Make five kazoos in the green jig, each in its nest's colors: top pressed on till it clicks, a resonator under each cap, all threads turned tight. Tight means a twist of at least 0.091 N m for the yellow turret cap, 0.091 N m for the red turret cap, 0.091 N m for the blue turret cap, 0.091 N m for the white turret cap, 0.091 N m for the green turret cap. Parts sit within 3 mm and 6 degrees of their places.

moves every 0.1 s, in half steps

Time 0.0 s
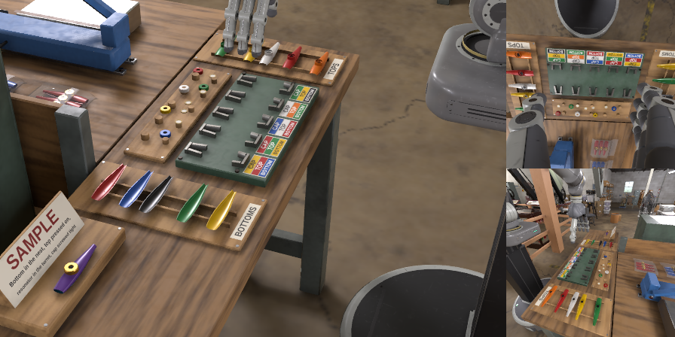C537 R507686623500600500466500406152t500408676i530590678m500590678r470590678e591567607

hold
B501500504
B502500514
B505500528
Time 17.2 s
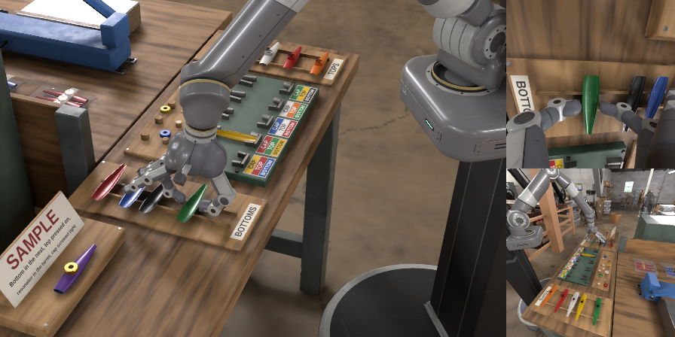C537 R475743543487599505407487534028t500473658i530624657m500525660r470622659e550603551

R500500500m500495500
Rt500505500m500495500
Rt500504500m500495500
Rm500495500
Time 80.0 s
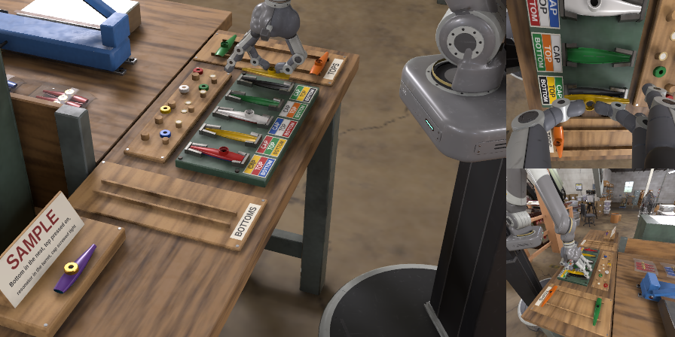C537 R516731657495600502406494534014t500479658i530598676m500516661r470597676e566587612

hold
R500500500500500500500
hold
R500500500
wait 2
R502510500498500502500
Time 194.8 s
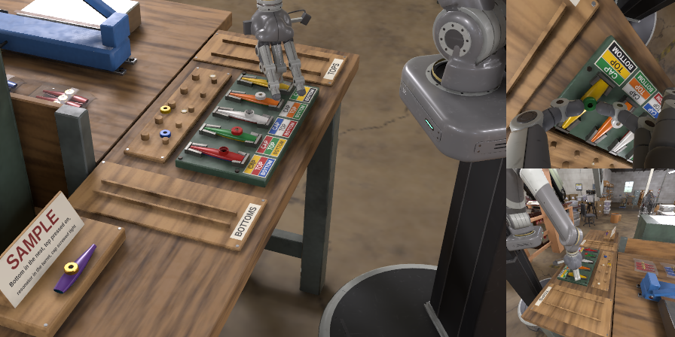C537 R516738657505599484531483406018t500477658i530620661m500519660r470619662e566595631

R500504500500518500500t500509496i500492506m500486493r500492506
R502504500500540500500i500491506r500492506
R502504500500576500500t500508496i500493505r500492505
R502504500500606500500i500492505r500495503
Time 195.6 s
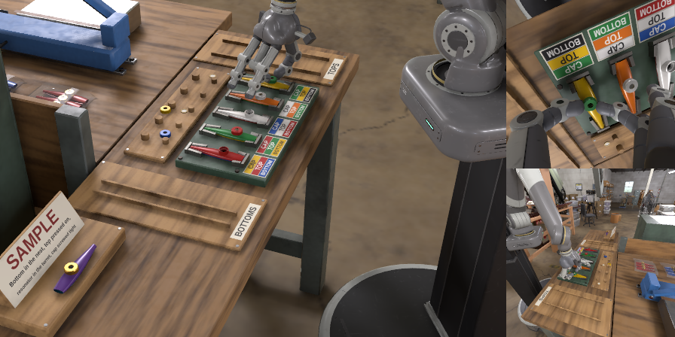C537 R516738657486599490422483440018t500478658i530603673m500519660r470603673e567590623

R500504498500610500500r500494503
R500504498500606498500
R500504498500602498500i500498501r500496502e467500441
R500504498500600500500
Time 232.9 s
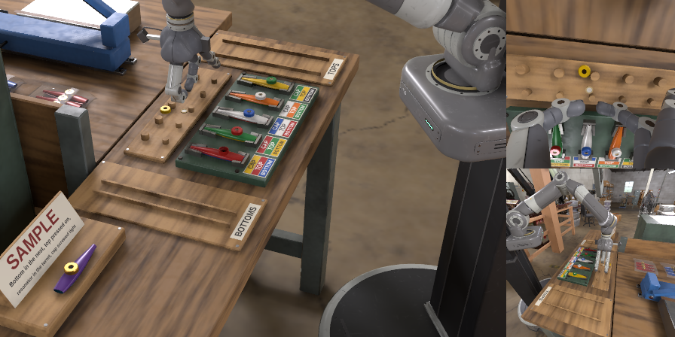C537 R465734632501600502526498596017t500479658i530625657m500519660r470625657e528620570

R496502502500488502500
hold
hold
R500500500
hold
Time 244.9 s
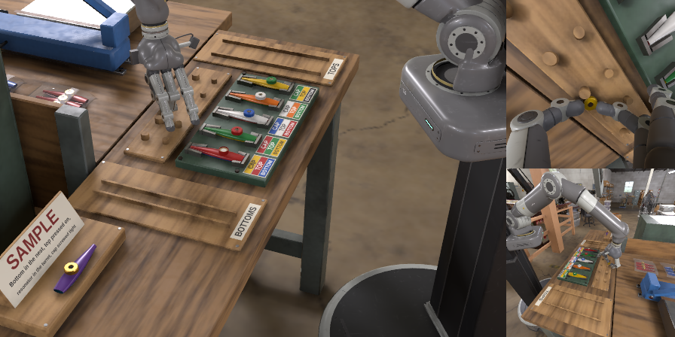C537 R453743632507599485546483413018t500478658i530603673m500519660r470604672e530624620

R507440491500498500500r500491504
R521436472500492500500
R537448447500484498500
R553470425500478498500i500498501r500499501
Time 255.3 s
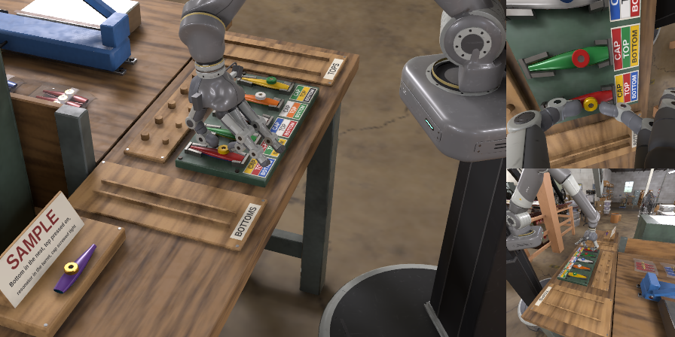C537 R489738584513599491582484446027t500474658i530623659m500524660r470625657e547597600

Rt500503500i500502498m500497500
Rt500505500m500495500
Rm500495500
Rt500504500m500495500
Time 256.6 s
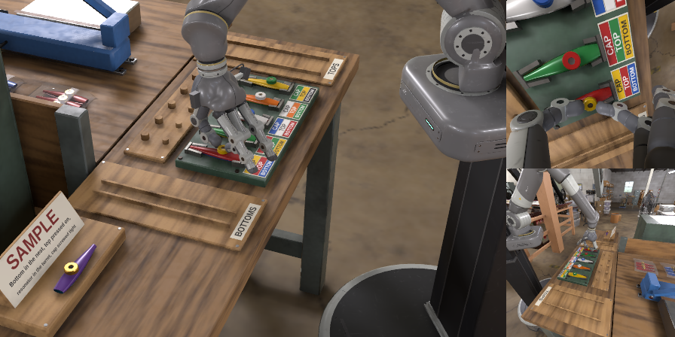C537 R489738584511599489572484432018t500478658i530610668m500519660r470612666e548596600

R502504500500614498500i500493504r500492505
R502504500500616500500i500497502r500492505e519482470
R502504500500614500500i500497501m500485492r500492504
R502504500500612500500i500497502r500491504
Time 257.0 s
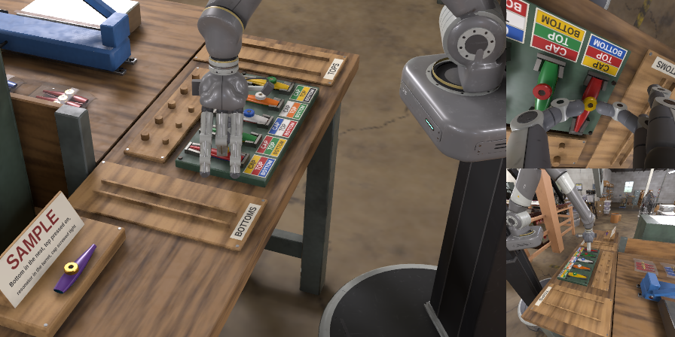C537 R489738583498599484485484402018t500478658i530604672m500519660r470601673e552592594

R502504500500608500500
R502504500500604500500i500497501r500496502
R502504500500600500500i500499500
R502504500500598500500
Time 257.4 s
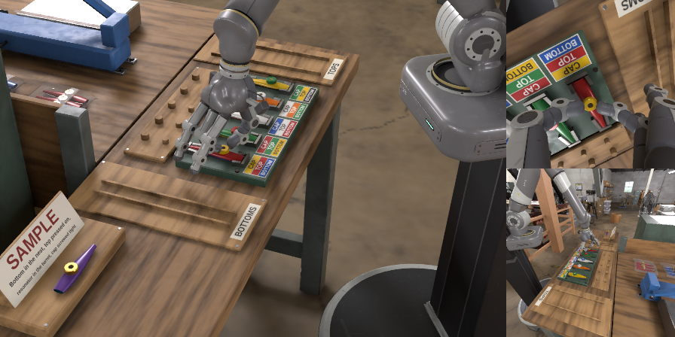C537 R489738583487599489425484435018t500478658i530600674m500519660r470595675e556589583

R502504500500598500500i500497501e509504423
R502504500500598500500
R502504500500598500500
R502504500500598500500i500497501
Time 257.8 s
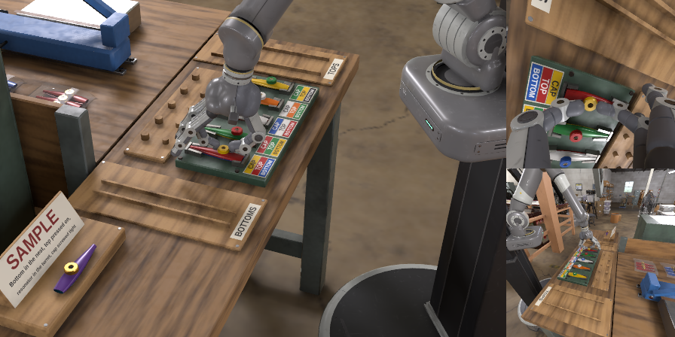C537 R489738583483599500401483504018t500478658i530597675m500519660r470595676e558591566

R502504500502600498500
R500506500502602498500
R500506500502606500500
R500504502502612500500e498566397
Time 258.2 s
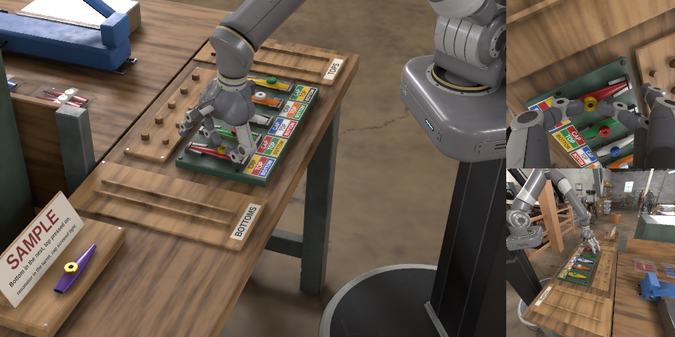C537 R489738583489599512432484572018t500478658i530595676m500519660r470595676e559599545

R500504502500614500500
R500504502502616500500
R500504502502616500500
R500504502502616500500
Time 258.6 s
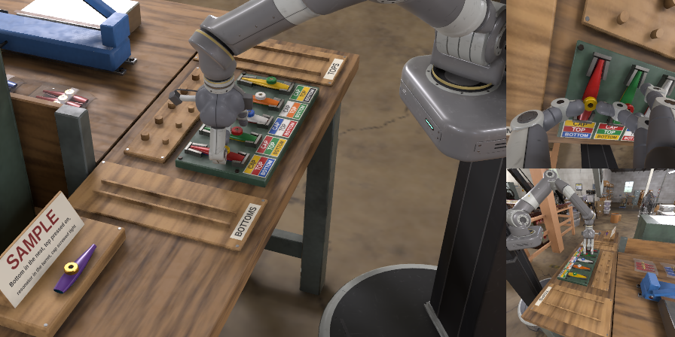C537 R489738584504599516523484596018t500478658i530595676m500519661r470595676e556615528

R502504502500616500500
R502504502500616500500e472566477
R502504502500616500500
R502504500500616500500
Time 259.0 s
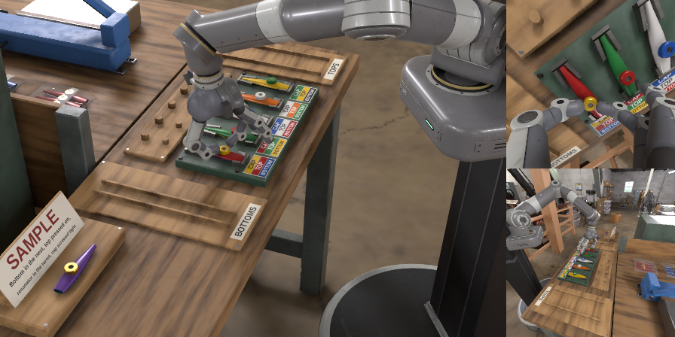C537 R489738584515599507589484543018t500478658i530595676m500519661r470595676e550629524

R502504500500618500500
R502504500500616500500
R502504500500616498500
R502504502500604498500
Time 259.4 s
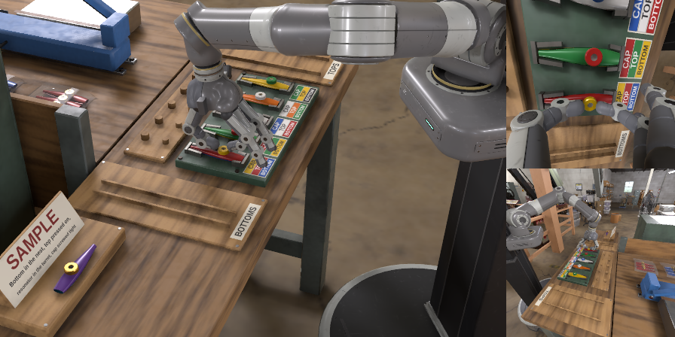C537 R489738584515599493589484458017t500478658i530595676m500518660r470595676e546639522

R502504502500570500500
R500504500500538500500
R498504498498516500500
hold
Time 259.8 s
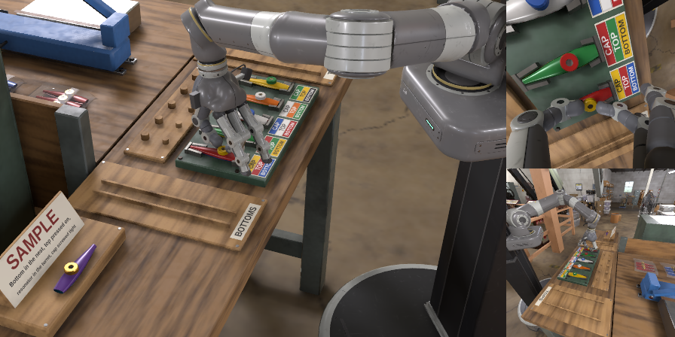C537 R490738584511599489570484430018t500478658i530595676m500519660r470595676e545642521

R498504500500502500500
hold
Rt500505498m500491496
R498502498t500501500m500498500
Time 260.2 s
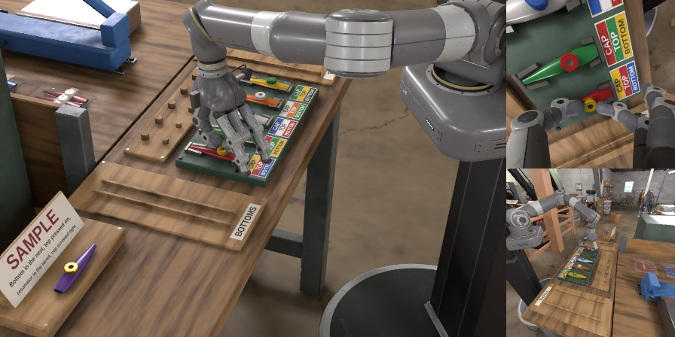C537 R489738584511599488569484430018t500478658i530595676m500519660r470595676e545643521

R498500498t500499500m500501500
Rt500497500m500503500
Rt500495500m500504500
Rm500504500
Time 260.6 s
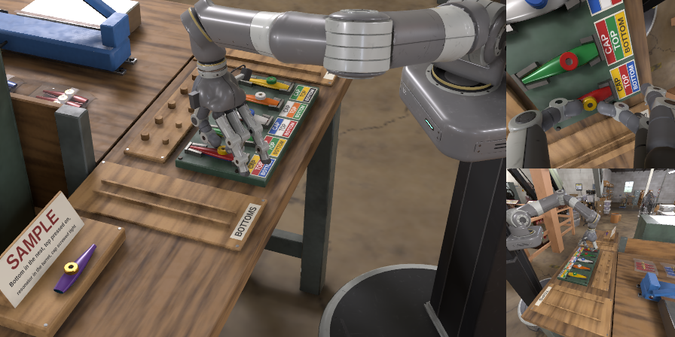C537 R489738584511599488569484429024t500475658i530595676m500522661r470595676e545643521

Rt500498500i500514493m500503500r500513493
Ri500517491r500520489
Ri500517490
R500498500i500516489r500514491
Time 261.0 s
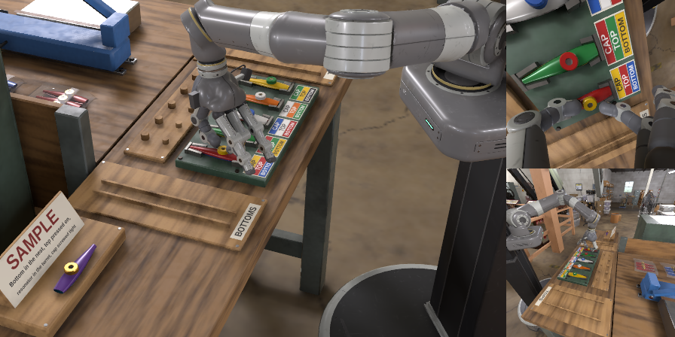C537 R489738584511599488569484429027t500474658i530610668m500524661r470612667e545643521

R500490500i500513490r500512491
R502476504i500509493
R505452513i500505496r500505495
R511430529t500494500m500506500
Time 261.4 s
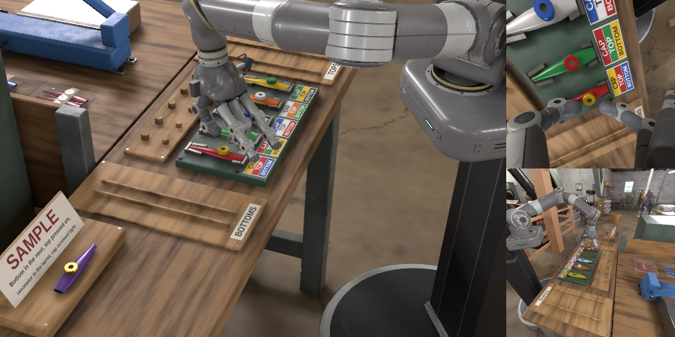C537 R490732585511599488569484429027t500474658i530624658m500524661r470623658e546638522

R523418556t500489501m500512501
R534416584i500501499
R539426598t500493501
R542446606m500502500r500501500
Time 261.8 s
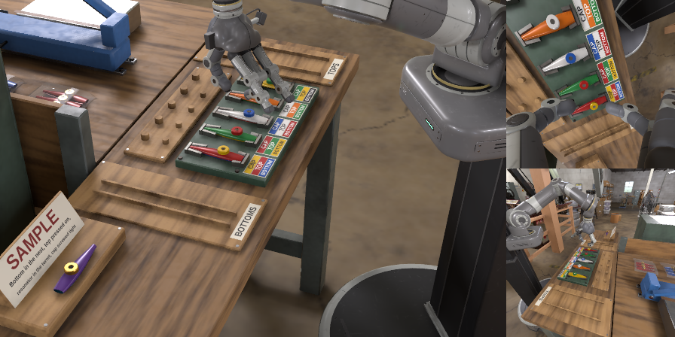C537 R498713604510599488569484429048t500464659i530623658m500535662r470624657e545624532

R542472606
R540488606
R542496606
R542500604
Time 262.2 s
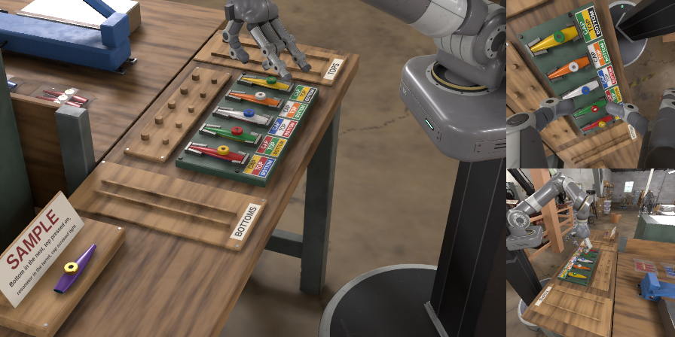C537 R507710628511599488569483429050t500462659i530623658m500535662r470625657e539618547

R537502596
R531500577
R520500546
R510500521
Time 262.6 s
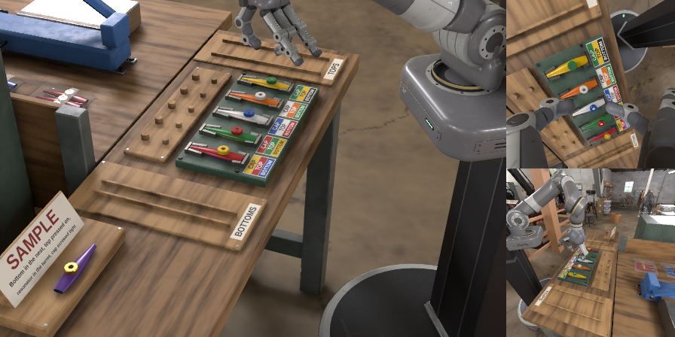C537 R513711643511599488569483429050t500462659i530623658m500535662r470625657e534616560

hold
R500500502
hold
hold
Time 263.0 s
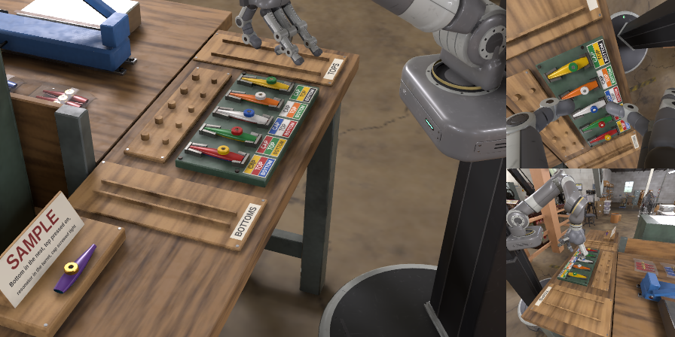C537 R513711643511599488569484429050t500462659i530623658m500535662r470625657e534617560

hold
hold
hold
hold
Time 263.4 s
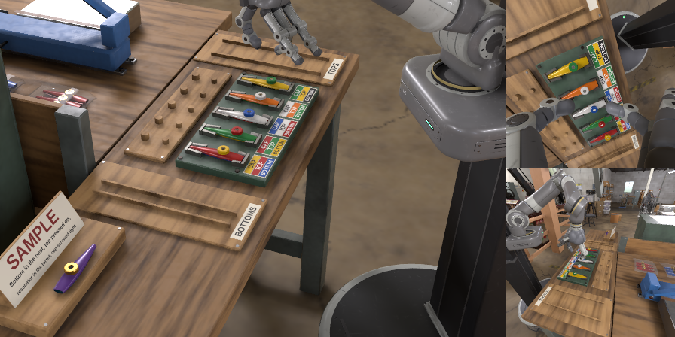C537 R513711643511599488569484429050t500462659i530623658m500535662r470625657e534617560

done
